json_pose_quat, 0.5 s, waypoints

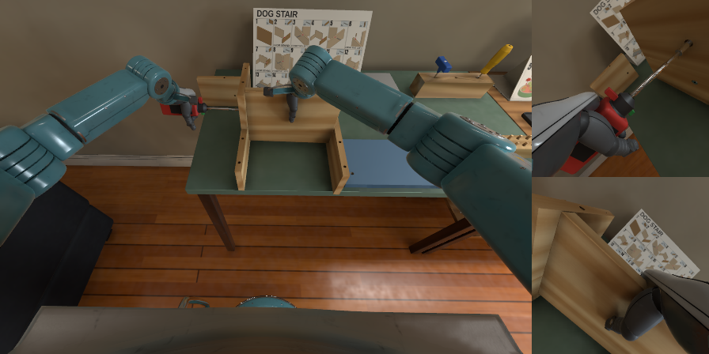R 658 -68 935, 2 1 -100, 100 -3 2, 11, tips 16 23 124, 21 49 125, 4 50 125. L 659 240 898, -6 0 -100, -100 5 6, 0, tips 20 -24 126, 20 -37 102, 5 -34 91. Base. Camera 133 2 1366, 56 1 -83, 2 -100 0
{"right": {"position": [0.658, -0.068, 0.935], "rotation": [0.004, 0.718, 0.696, 0.010], "gripper": 0.011, "thumb": [0.016, 0.023, 0.124], "index": [0.021, 0.049, 0.125], "middle": [0.004, 0.050, 0.125]}, "left": {"position": [0.659, 0.240, 0.898], "rotation": [0.024, 0.688, -0.725, -0.021], "gripper": 0.000, "thumb": [0.020, -0.024, 0.126], "index": [0.020, -0.037, 0.102], "middle": [0.005, -0.034, 0.091]}, "base": [0.000, 0.000, 0.000]}

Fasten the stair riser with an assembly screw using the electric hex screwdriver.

{"right": {"position": [0.656, -0.065, 0.933], "rotation": [0.001, 0.722, 0.692, 0.004], "gripper": 0.000, "thumb": [0.021, 0.068, 0.103], "index": [0.017, 0.019, 0.106], "middle": [0.005, 0.034, 0.116]}, "left": {"position": [0.660, 0.228, 0.900], "rotation": [0.012, 0.683, -0.730, -0.017], "thumb": [0.025, -0.041, 0.124], "index": [0.019, -0.031, 0.097], "middle": [0.004, -0.027, 0.075]}}
